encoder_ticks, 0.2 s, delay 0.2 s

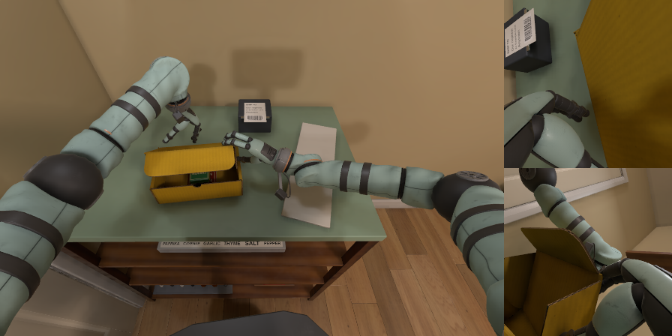R joints 57 48 -74 90 43 37 -5, 538 -19 130, 50 76 -41, 6 44 89, 56, tips 13 5 105, 18 74 105, 3 74 105. L joints 77 18 -37 46 81 -110 8, 626 127 104, -13 52 -84, -54 68 50, 81, tips 13 11 103, 18 -85 105, 3 -89 105. Torso joints 277. Base. Camera 122 -12 542, 64 -9 -76, -12 -99 1
2698,2595,1207,3071,2534,2473,1991,56,13,5,105,18,74,105,3,74,105,2919,2256,1628,2575,2969,802,2139,81,13,11,103,18,-85,105,3,-89,105,277,0,0,2048

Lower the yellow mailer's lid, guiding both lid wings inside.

2698,2594,1207,3070,2534,2475,1991,56,14,5,104,18,73,106,3,74,105,2898,2258,1628,2590,2965,822,2104,81,13,11,103,18,-89,104,3,-88,105,278,0,0,2048
